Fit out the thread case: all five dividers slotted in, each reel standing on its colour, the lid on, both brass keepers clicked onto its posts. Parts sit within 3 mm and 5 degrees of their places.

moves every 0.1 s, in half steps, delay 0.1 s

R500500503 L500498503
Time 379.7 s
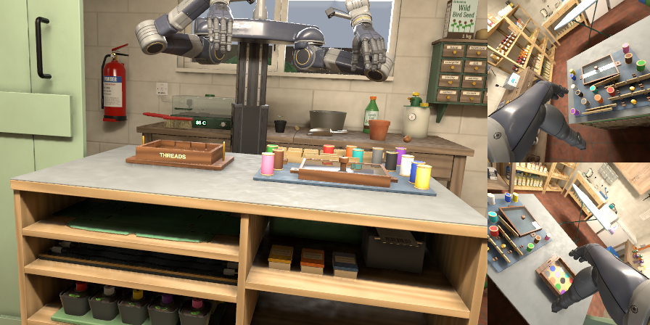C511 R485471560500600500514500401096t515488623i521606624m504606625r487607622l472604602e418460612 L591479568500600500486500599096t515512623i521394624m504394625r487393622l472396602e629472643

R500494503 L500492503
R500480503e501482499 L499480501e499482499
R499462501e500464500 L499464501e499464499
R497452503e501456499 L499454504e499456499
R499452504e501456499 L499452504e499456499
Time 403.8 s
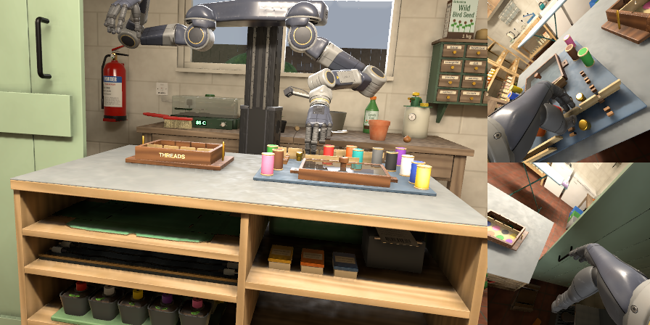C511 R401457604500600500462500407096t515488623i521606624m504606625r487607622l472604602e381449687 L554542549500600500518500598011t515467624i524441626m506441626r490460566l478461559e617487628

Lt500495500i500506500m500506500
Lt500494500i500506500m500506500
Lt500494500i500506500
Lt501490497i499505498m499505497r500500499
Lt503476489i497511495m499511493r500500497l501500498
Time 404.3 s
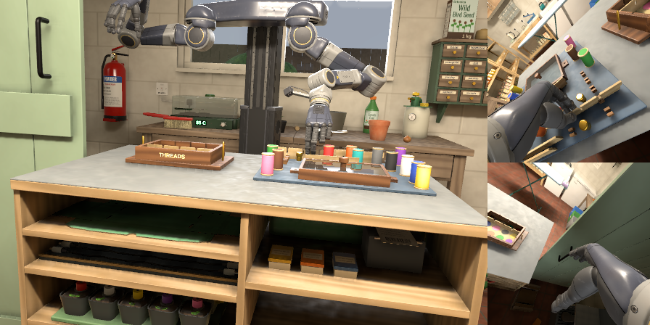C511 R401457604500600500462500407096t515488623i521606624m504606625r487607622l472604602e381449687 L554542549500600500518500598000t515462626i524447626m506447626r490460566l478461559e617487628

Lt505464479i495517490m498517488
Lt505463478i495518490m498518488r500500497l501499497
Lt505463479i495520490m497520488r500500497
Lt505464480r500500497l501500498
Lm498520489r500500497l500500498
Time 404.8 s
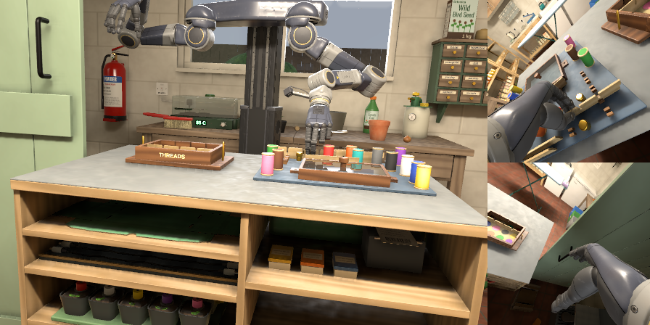C511 R401457604500600500462500407096t515488623i521606624m504606625r487607622l472604602e381449687 L553542549500600500518500598000t515460624i523447625m507447625r490460561l479460556e617487628

Lr500500497l500500498
L503478503e513474484
L503448503t506464480m498520488r500499497l500499498e528438466
L499422501e532412453
L494406500e525418457
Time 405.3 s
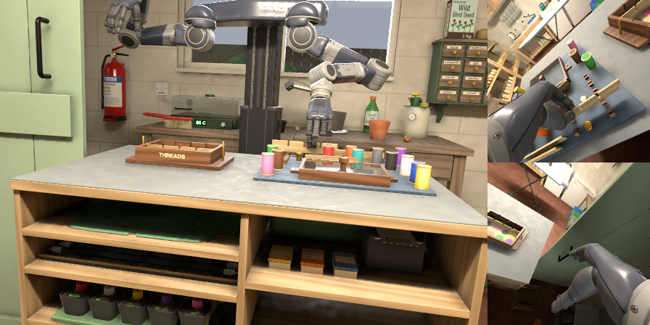C511 R401457604500600500462500407096t515488623i521606624m504606625r487607622l472604602e381449687 L554533549500600500518500598000t515460624i523447625m506447626r491459557l479459552e622476623

L470418496r499499499l500499499e505456443
L436446491e484492411
L412474486e460526390
L402492482r500499499l500500499e441544386
L399500482
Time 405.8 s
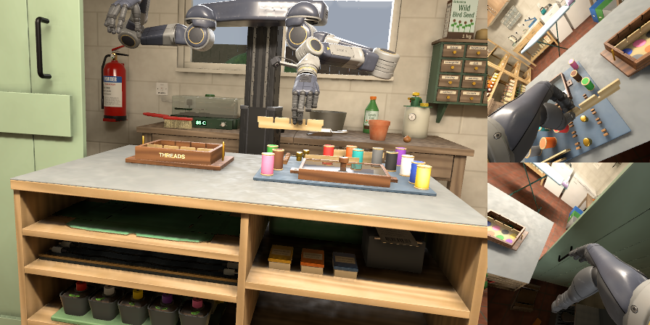C511 R401458603500600500462500407096t515488623i521606624m504606625r487607622l472604602e381449687 L536520546500600500518500598000t515460624i523447625m507447626r490458556l478458551e616475599

L399502485497500500500
L401502487
L401500487e410510414
L399500485e406502421
L398502484499502501500e403502433
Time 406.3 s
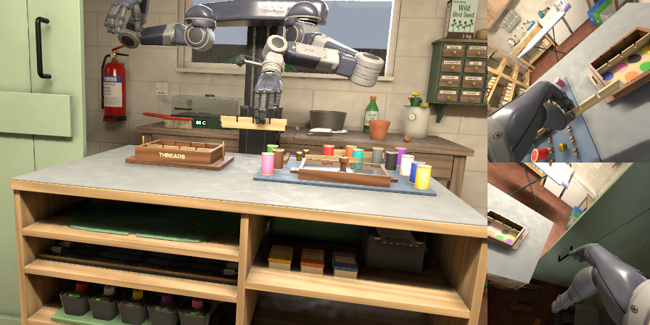C511 R401458604500600500462500407096t515488623i521606624m504606625r487607622l472604602e381449687 L506521541500600500518500598000t515460624i523447625m507447626r490457556l478458551e592480574

L399502482e402502446
L401500484e401498455
L402500485e401494464
L402500485497500500500e402492471
L404506484e405494479
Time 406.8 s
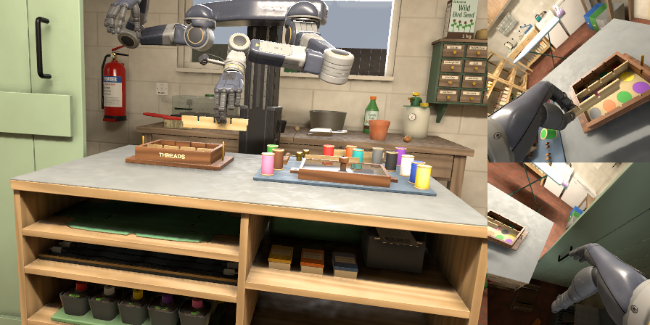C511 R401458604500600500462500407096t515488623i521606624m504606625r487607622l472604602e381449687 L481521536500600499519501598000t515460624i523447625m507447626r490457556l478458551e565479562

L408516485e411496488
L435532489e439506499
L470546496497502503500e473518507
L496538501
L504514501
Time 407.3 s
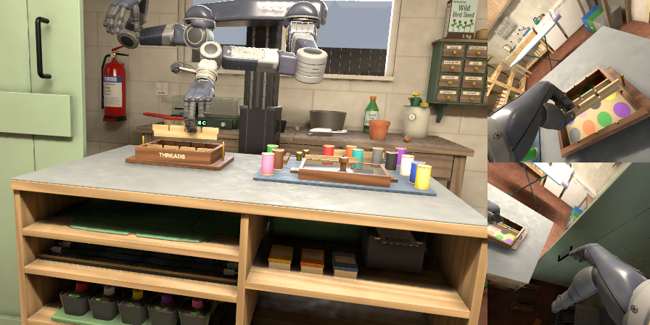C511 R400458604500600500462500407096t515488623i521606624m504606625r487607622l472604602e381449687 L466530534500600498520502598000t515460624i523447625m507447626r490457556l478458551e551481561

hold
hold
L503506500496502501500
L503514500493502501500
L503516500494502500500
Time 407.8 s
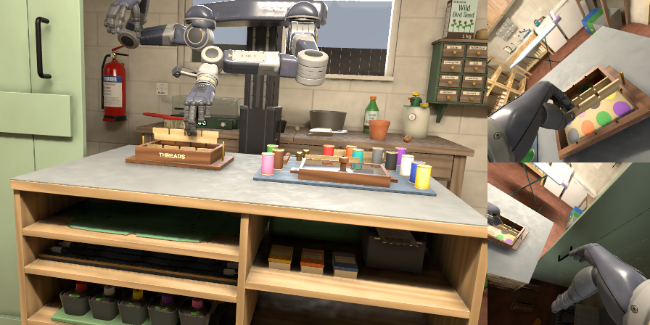C511 R400458604500600500462500407096t515488623i521606624m504606625r487607622l472604602e381449687 L466532533499600495520505598000t515460624i523447625m507447626r490457556l478458551e552482562

L504514501
L504508501
L501502501
L499500501
hold
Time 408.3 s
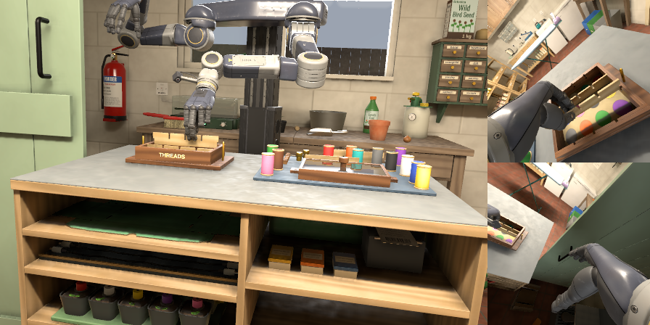C511 R401458604500600500462500407096t515488623i521606624m504606625r487607622l472604602e381449687 L466534533499600494521506598000t515460624i523447625m507447626r490457556l478458551e551483562

L501500501t505465481i496519491m498520487
L504502501
hold
L504500501i494517492
hold
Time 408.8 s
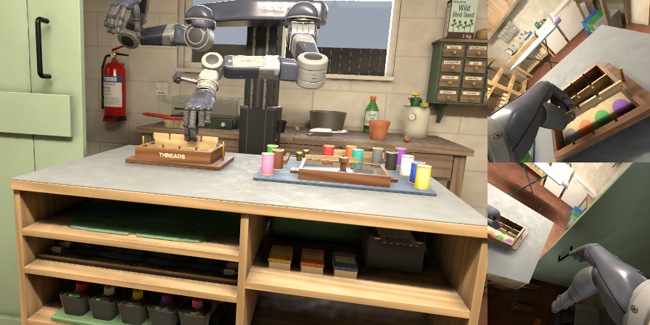C511 R400458604500600500462500407096t515488623i521606624m504606625r487607622l472604602e381449687 L466534533499600494521506598000t515460624i526448625m506447626r490457556l478458551e552483562

hold
L503502500499498501500
L503504500499496501500
L501504501499494501500
L501502501499494501500
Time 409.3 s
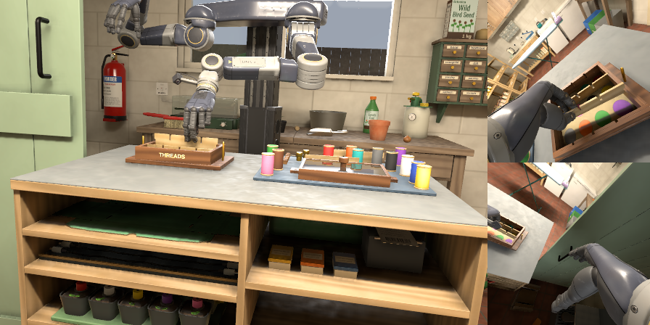C511 R401458604500600500462500407096t515488623i521606624m504606625r487607622l472604602e381449687 L466535533499600493518507598000t515460624i527449625m506447626r490457556l478458551e551484563

L503502500499494501500
L501502501t506464480
L503502503500498500500
hold
hold
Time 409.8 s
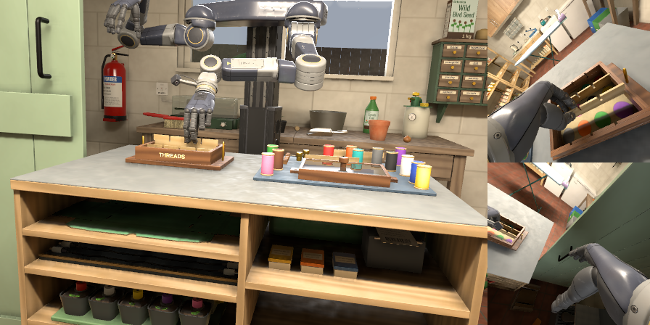C511 R400458604500600500462500407096t515488623i521606624m504606625r487607622l472604602e381449687 L466536533499600493515507599000t515460624i527449625m506447626r490457556l478458551e551485563

hold
L503498500500498500500
L503500500500496500500t507464480i492517491
L501500501500494500500
hold
L503498500499498501500i495520490
hold
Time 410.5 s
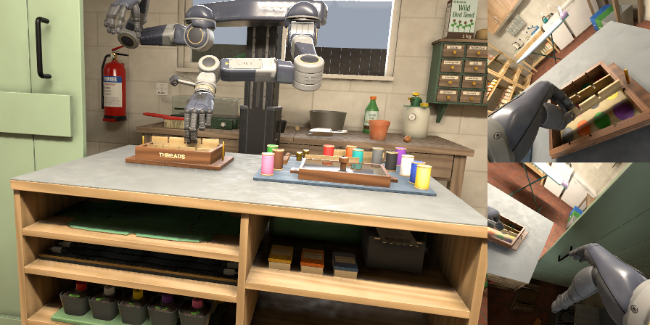C511 R400458604500600500462500407096t515488623i521606624m504606625r487607622l472604602e381449687 L466536533499600493512507599000t515460624i523447626m506448625r490457556l478458551e549485563

hold
hold
hold
L503500503500506497500
L503500503500510497500e503490494
L501500501500512497500
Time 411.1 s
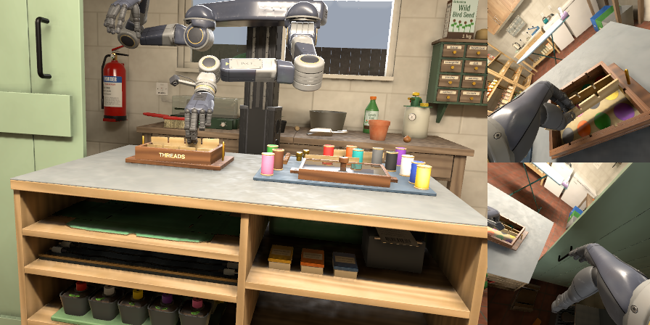C511 R400458604500600500462500407096t515488623i521606624m504606625r487607622l472604602e381449687 L466536533500600492515508599000t515460624i522447626m506448625r490457556l478458551e550484563

L501502501500510497500
L501500501500506497500
hold
L501502501
L503506503
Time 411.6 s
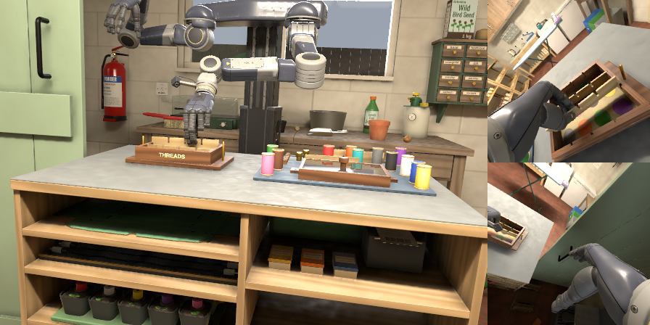C511 R400458604500600500462500407096t515488623i521606624m504606625r487607622l472604602e381449687 L466537533501600492520507598000t515460624i522447626m506448625r490457556l478458551e550484562

hold
L504504504t506465481
L503504506
L504504507
L504504507
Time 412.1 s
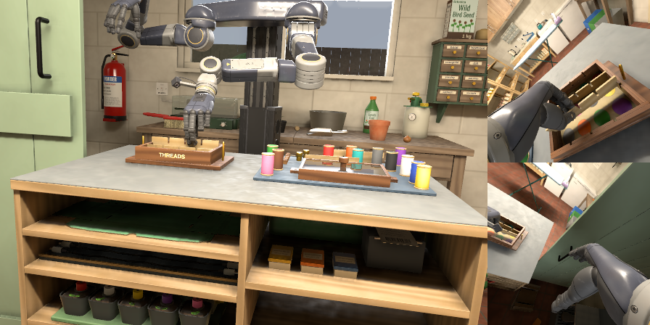C511 R400458604500600500462500407096t515488623i521606624m504606625r487607622l472604602e381449687 L466537533501600492520508598000t515460624i522447626m506448625r490457556l478458551e551484562

L504504507
hold
L503504503
L501506499
L503506497
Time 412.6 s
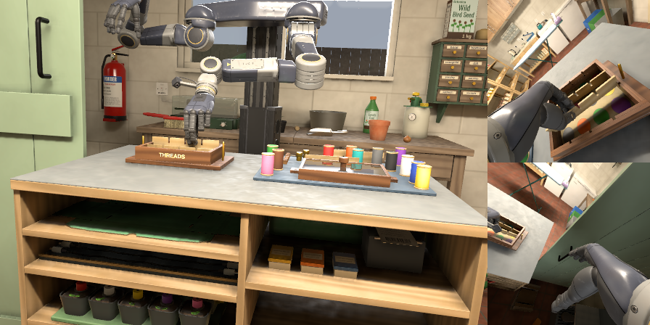C511 R401457604500600500462500407096t515488623i521606624m504606625r487607622l472604602e381449687 L466537534501600492520508598000t515460624i522447626m506448625r490457556l478458551e551484563

L503506497
L501506496
Lt505465481m499519488
L503508500
L503508503
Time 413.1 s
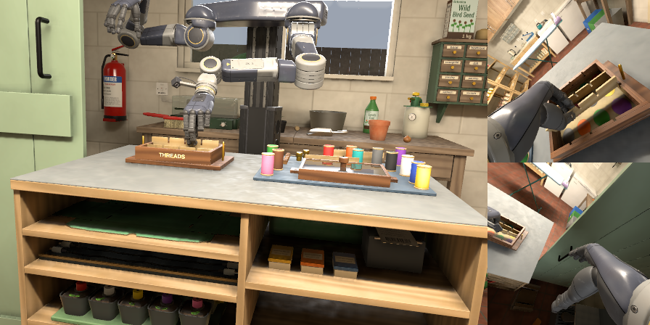C511 R401458604500600500462500407096t515488623i521606624m504606625r487607622l472604602e381449687 L466537533501600492521507598000t515460624i522447626m505448625r490457556l478458551e550484563

L501508504500500500500
L503510503
L506510503
hold
L507510501
L506512503
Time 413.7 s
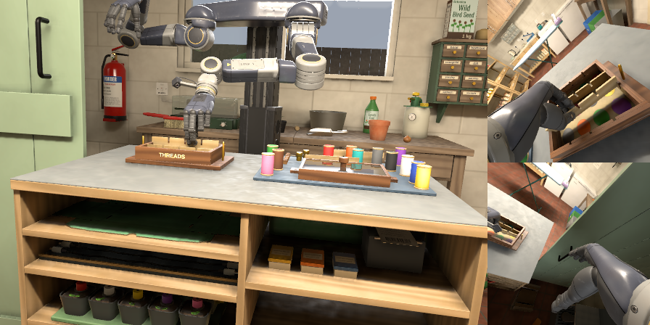C511 R400458604500600500462500407096t515488623i521606624m504606625r487607622l472604602e381449687 L466537533500600492521508598000t515460624i522447626m505448625r490457556l478458551e551484563

L504514501500500497500
L504516501
L504518501
L504520501
hold
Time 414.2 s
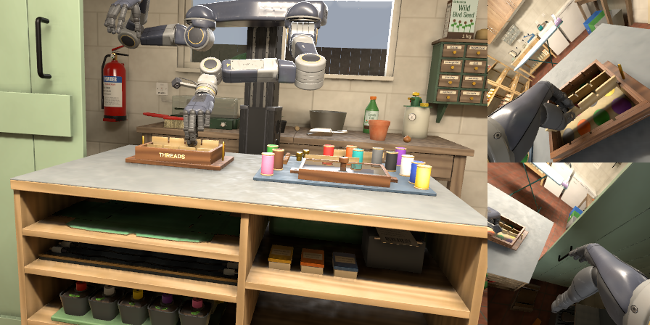C511 R401457604500600500462500407096t515488623i521606624m504606625r487607622l472604602e381449687 L466537533501600491521509597000t515460624i522447626m505448625r490457556l478458551e550484563

Lt506463479i496520490m499518489
hold
L504518501
L503512503
L503506503
L503500503
L503494503
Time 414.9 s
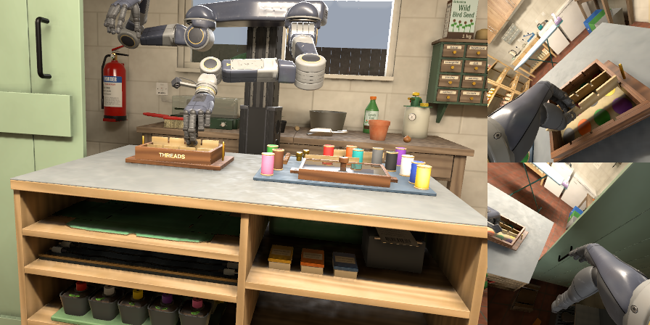C511 R400458603500600500462500407096t515488623i521606624m504606625r487607622l472604602e381449687 L466537533501600492521508598000t516460624i525447626m506448625r490457556l478458551e550484563

L503494503
L503494503
hold
hold
L503498500500502503500
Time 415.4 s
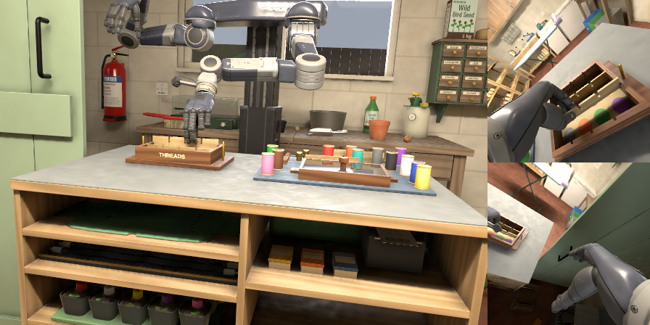C511 R400457604500600500462500407096t515488623i521606624m504606625r487607622l472604602e381449687 L466536533501600492521508598000t516460624i525447626m506448625r490457556l478458551e550484563

L501500499500504503500e507494499
L501500499500504503500
L504498499499504504500
hold
hold
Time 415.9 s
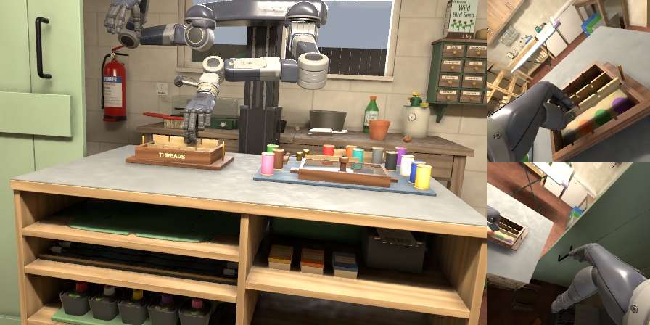C511 R401458604500600500462500407096t515488623i521606624m504606625r487607622l472604602e381449687 L466536533499600491524509597000t516460624i525447626m506448625r490457556l478458551e553484563

hold
L501502501
L501504501500498497500
L501504501
L501504501
L503504503
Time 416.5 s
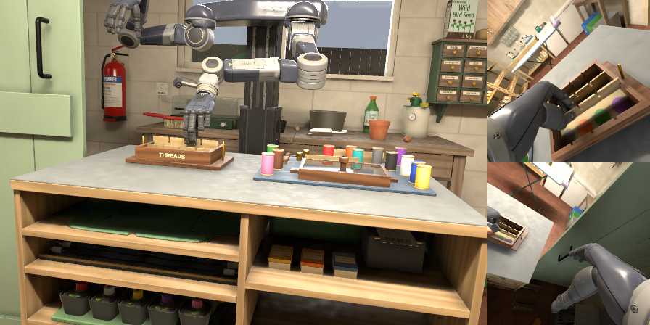C511 R400458604500600500462500407096t515488623i521606624m504606625r487607622l472604602e381449687 L466537533500600491523508597000t515460624i525447626m506448625r490457556l478458551e552484563

L504504504i494519491m498519488
L503504506
L504504507
L504504507
L504504507
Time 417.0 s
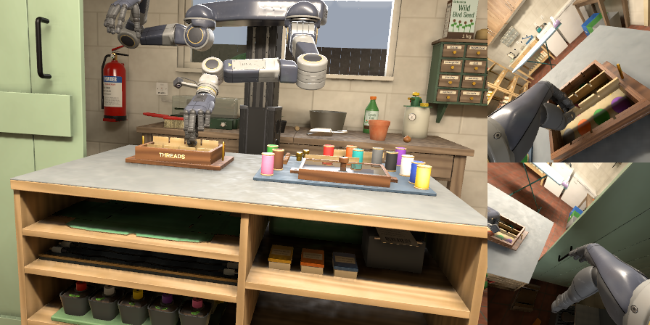C511 R400458604500600500462500407096t515488623i521606624m504606625r487607622l472604602e381449687 L466537534500600491523509597000t515460624i522447626m506447626r490457556l478458551e552484563

L504502504
L504500501
L503500500t506464480i497520490m498520487
L503500497
L503500494
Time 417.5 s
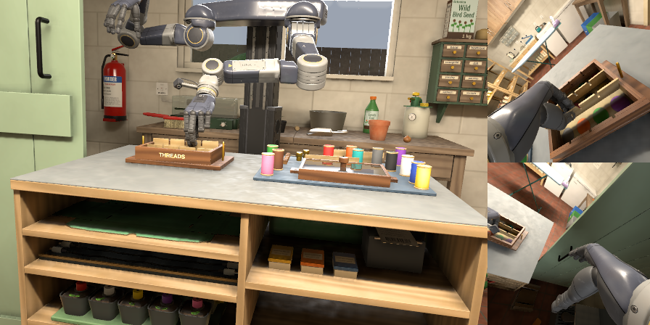C511 R400458604500600500462500407096t515488623i521606624m504606625r487607622l472604602e381449687 L466538533500600491523509597000t515460624i522447626m506447625r490457556l478458551e552484563

hold
L503500497
L501500499499498501500
L501502501
hold
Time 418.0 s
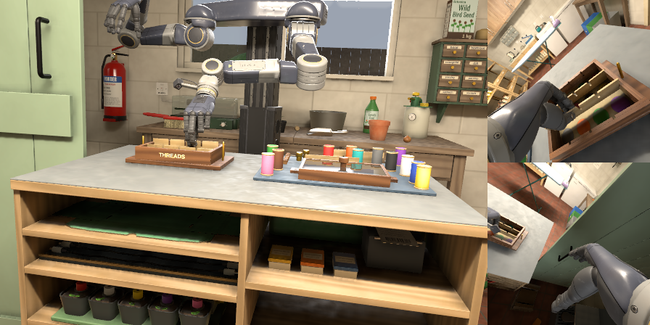C511 R401458604500600500462500407096t515488623i521606624m504606625r487607622l472604602e381449687 L466538533500600491523509597000t515460624i522447626m506448625r490457556l478458551e552485563

hold
L504498501
L507500501
L508500500
L506502500
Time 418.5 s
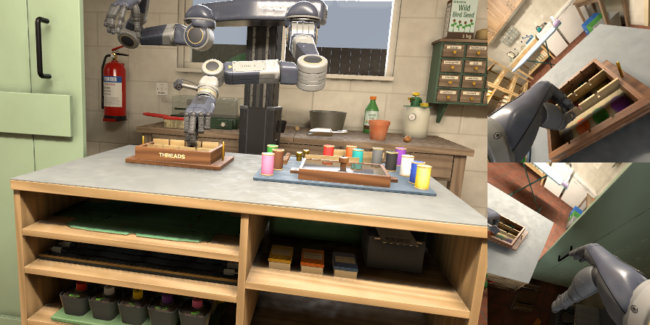C511 R400458604500600500462500407096t515488623i521606624m504606625r487607622l472604602e381449687 L466538533499600491523509597000t515460624i522447626m506448625r490457556l478458551e552485563

L503504500
L503506500t505464480i497518491m498520487
L503504500
L503502500
Li495517492
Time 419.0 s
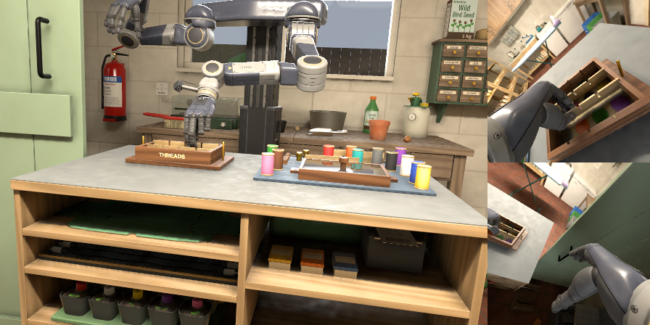C511 R401458604500600500462500407096t515488623i521606624m504606625r487607622l472604602e381449687 L466540533500600491523509597000t515460624i524447626m507448625r490457556l478458551e552486564

L501500501
Li494515493
L501500501
L503504500
L506506500501500501500i494517492
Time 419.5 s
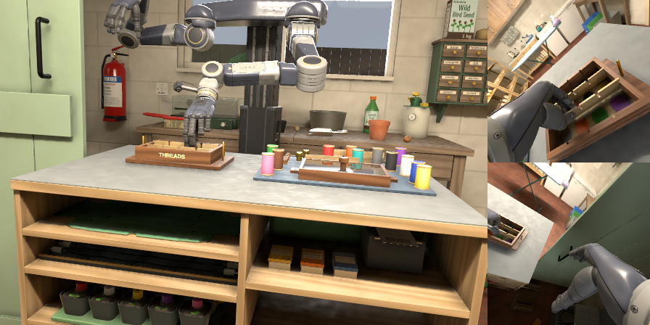C511 R400458604500600500462500407096t515488623i521606624m504606625r487607622l472604602e381449687 L466540533499600491523509597000t515460624i525447626m507448625r490457556l478458551e552486564

L506508500
L503508500
Li498519491m498521487
hold
hold
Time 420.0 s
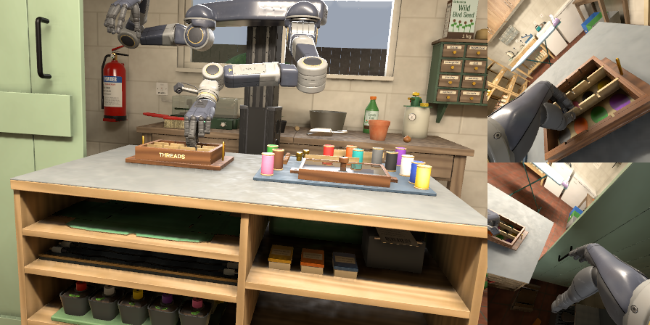C511 R401457604500600500462500407096t515488623i521606624m504606625r487607622l472604602e381449687 L466541533499600491523509597000t516460624i524448625m506448625r490457556l478458551e552486564

Li496516493m498520487
Lt502471486i496512495m499515491
Lt500490496i497504498m499505497
Lt500501500i497499500m500499500
Lt501502500i499498500m500498500
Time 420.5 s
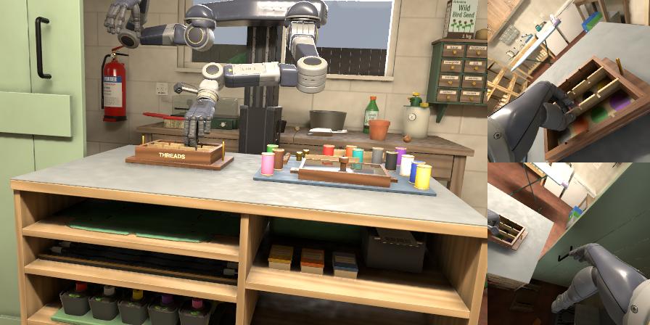C511 R400458604500600500462500407096t515488623i521606624m504606625r487607622l472604602e381449687 L466541533499600491522509597000t515462624i526446626m506447625r490457556l478458551e552487564

Lt501503500i500497500m500497500
Lt500503500i500496500m500496500
Lt500506500i499493500m500493500r500500503l500501504
Lt500504500i499495500r500501504l500501503
Lt500502500i499497500r500502507l501502506
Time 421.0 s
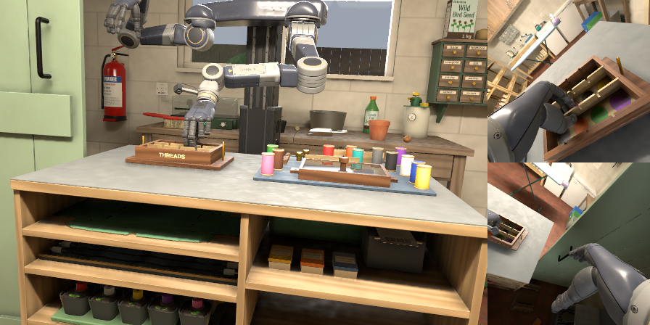C511 R400458604500600500462500407096t515488623i521606624m504606625r487607622l472604602e381449687 L466542533499600492522508597014t516468624i524439626m506439625r490458559l478459554e552487564

Lr500501504l501500503
L504494501r500500504l500499503
L504466501r500500502l500500502e500480489
L506434500r500500502e503468483
L521416498500498500500r500500502e518466484
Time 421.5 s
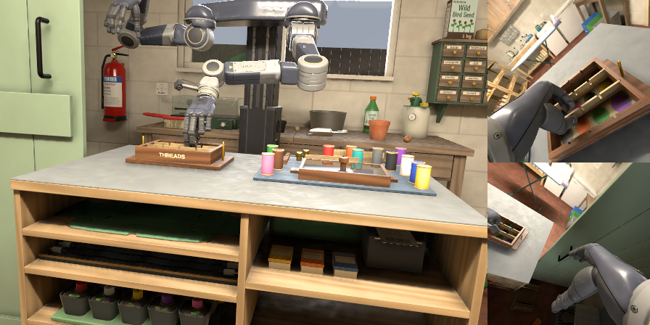C511 R400458604500600500462500407096t515488623i521606624m504606625r487607622l472604602e381449687 L467535533499600492522508597015t516468624i524439626m506438625r490459564l478460558e553483562

L545420497499498501500i499501500r500501502l501501501e538470490
L578450492497498500500t500495499i499504499m500503499r500501501e569486501
L603484489497496500500t499498500i500501500m500502500e592502515
L613502488499496501500t500495499i500503499m500503499e603504526
L612504489499496501500t500501500i500499500m501500500e605504536
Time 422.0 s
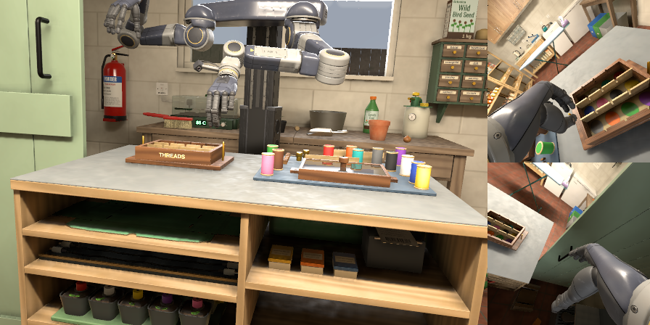C511 R401458604500600500462500407096t515488623i521606624m504606625r487607622l472604602e381449687 L488524531498599489519511598009t515465624i524441625m506441625r490460566l479461559e573480564

L610504491496496501500e601504546
L610504491496496501500t500502501e598500554
L612504489497496500500e594494562
L612504489497496500500e590490569
L612504489497496500500e583488576
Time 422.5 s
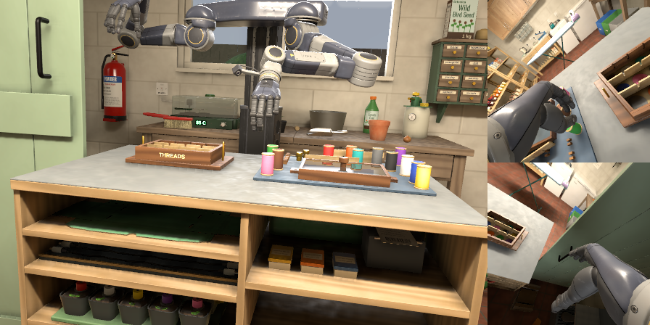C511 R401457604500600500462500407096t515488623i521606624m504606625r487607622l472604602e381449687 L518525527498599486516514598011t515466624i523440625m507441625r490460566l479461559e600479580

L612504489497496500500e574484579
L612504489497496500500e567478580
L612504489496496501500e557474582
L610504488496496501500e550472580
L607504491497496500500e539470572
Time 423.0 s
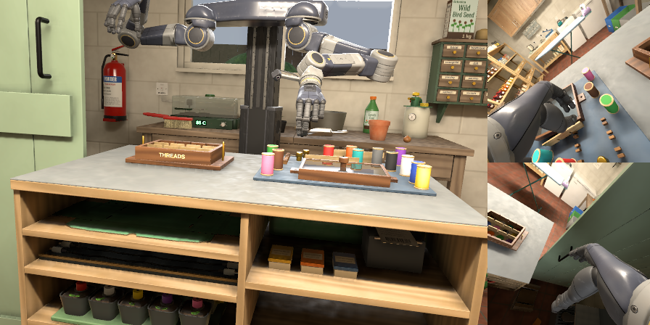C511 R401458604500600500462500407096t515488623i521606624m504606625r487607622l472604602e381449687 L551527524498598482512518598011t515466625i523440625m507441625r490460566l479461559e618473603

L592502492497496500500e527472558
L571502494
L538500496
L511500500500498500500
hold
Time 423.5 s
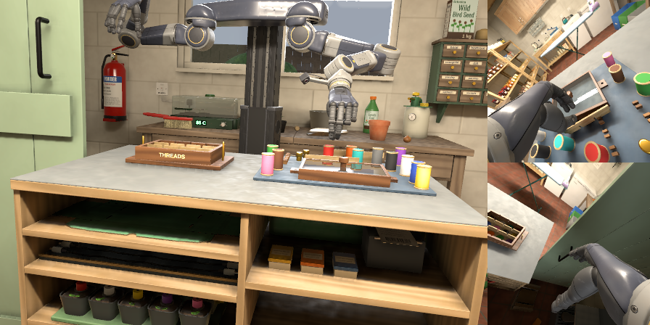C511 R401457604500600500462500407096t515488623i521606624m504606625r487607622l472604602e381449687 L564527522498598482510519598011t515466625i523440625m507441625r490460566l479461559e623468613

hold
hold
hold
hold
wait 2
L499498501e497518506
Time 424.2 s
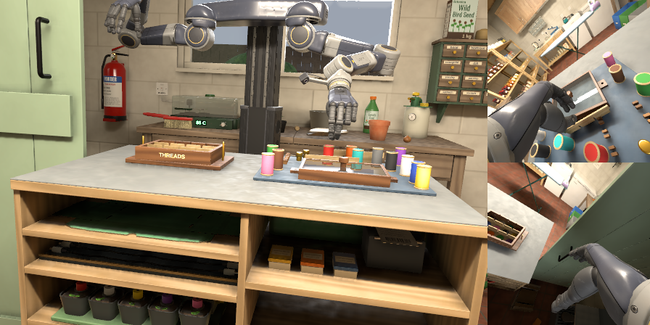C511 R401457604500600500462500407096t515488623i521606624m504606625r487607622l472604602e381449687 L563527522498598482510519598011t515466625i523440625m507441625r490460566l479461559e623469613

Le489552517
Le479578527
Le472584528
Le463584526
Le456582524
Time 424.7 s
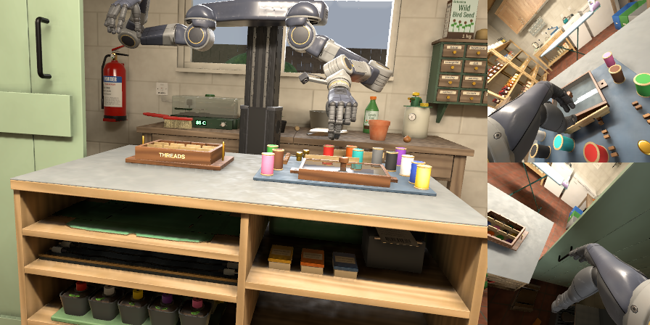C511 R401457604500600500462500407096t515488623i521606624m504606625r487607622l472604602e381449687 L563527522498598482510519598011t515466625i523440625m507441625r490460566l479461559e616488619

Le451578522
Le444576517
Le439572513
Le434566510
Le431560508
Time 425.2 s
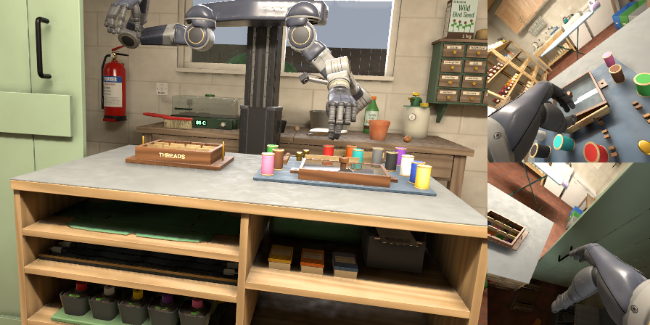C511 R401457604500600500462500407096t515488623i521606624m504606625r487607622l472604602e381449687 L563527522498598482510519598011t515466625i523440625m507441625r490460566l479461559e601508624

Le429554503
Le429546500
Le429540498
Le434532496
Le439526493
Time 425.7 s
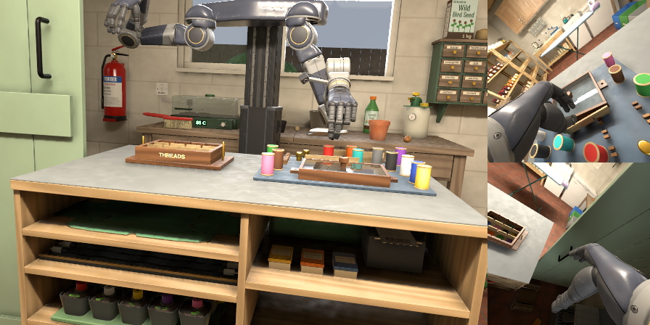C511 R401458604500600500462500407096t515488623i521606624m504606625r487607622l472604602e381449687 L563527522498598482510519598011t515466625i523440625m507441625r490460566l479461559e581520624

Le445520493
Le452516495
hold
hold
hold
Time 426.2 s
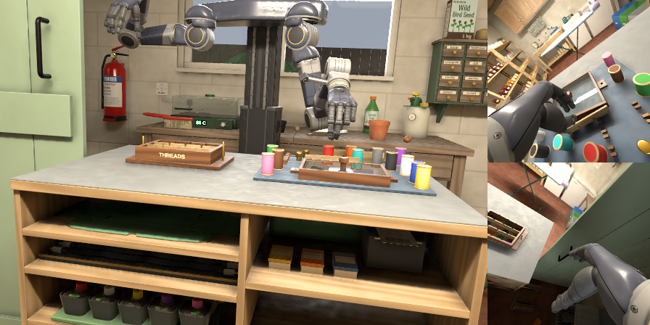C511 R401458604500600500462500407096t515488623i521606624m504606625r487607622l472604602e381449687 L563527522498598482510518598011t515466625i523440625m507441625r490460566l479461559e572523623

L501518501
L501540501
L501552501
L501552501497500500500
L501546501
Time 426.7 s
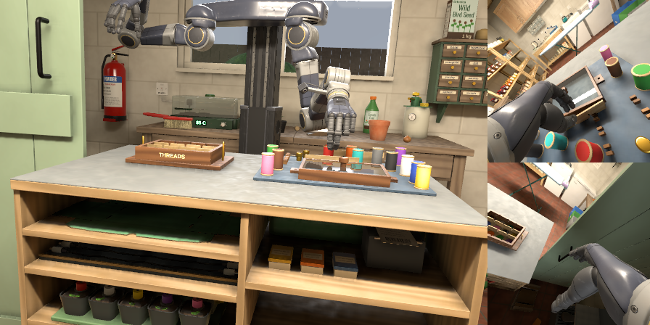C511 R401458604500600500462500407096t515488623i521606624m504606625r487607622l472604602e381449687 L563539522498598481510519598011t515466625i523440625m507441625r490460566l479461559e565525627

L500536503
L503520503
L503506503
L501500501
Lt500495500i500504500m500504500
Lt500494500
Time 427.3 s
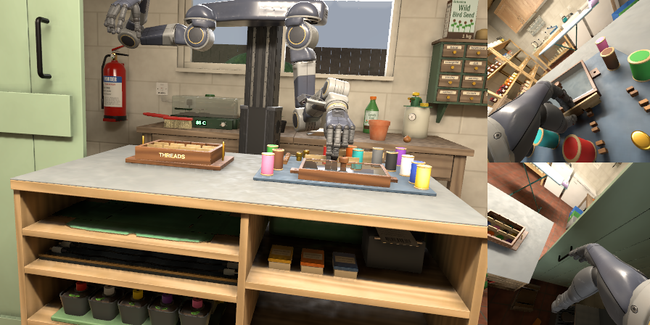C511 R401458604500600500462500407096t515488623i521606624m504606625r487607622l472604602e381449687 L563542522498598480510520598011t515466625i523440625m507441625r490460566l479461559e562525629

Lt500494500i500505500m499505500
Lt500495500i500505500m500505500
Lt500500499i500505500m499500500
Lt501485494i499506497m499505497r500500499
Lt503470486i497512494m499511493r500500497l500500498
